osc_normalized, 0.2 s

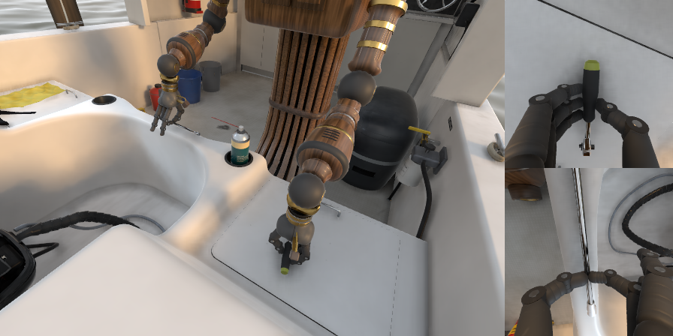R 288 -399 531, 7 -5 -100, 100 2 7, 0, tips 0 -11 128, 23 78 145, 0 7 130, -23 85 142. L 517 250 461, 1 0 -100, 27 -96 0, 13, tips 0 17 144, 23 -16 146, 0 -14 146, -23 -14 145. Camera 888 308 1041, -68 -35 -64, -51 86 7

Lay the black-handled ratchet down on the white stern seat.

[-0.008, -0.008, -0.100, 0.043, 0.075, -0.012, 1.00, 0.000, 0.000, 0.000, 0.000, 0.000, 0.000, 0.000, 0.000, 0.000, 0.000, 0.000, 0.000, 0.001, 0.011, -0.081, 0.001, 0.002, -0.011, 1.00, 0.000, 0.000, 0.000, 0.000, 0.000, 0.000, 0.000, 0.000, 0.000, 0.000, 0.000, 0.000]
